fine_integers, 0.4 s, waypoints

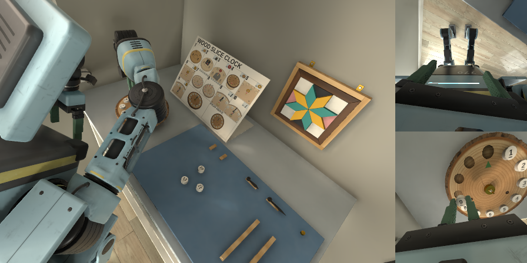R 622 5 97, -1 0 -100, -43 -90 1, 22. L 284 -25 176, -38 1 -93, -22 -97 8, 110. Base. Camera 62 -487 624, 66 20 -73, 41 -91 12
62166,457,9655,30608,-6926,-224,2248,28424,-2469,17624,30294,-3538,-5976,11000,0,0,0

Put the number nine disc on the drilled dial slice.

62627,1054,7879,30765,-6314,-117,0,28427,-2563,17608,30295,-3535,-5977,11000,-5,-20,-2
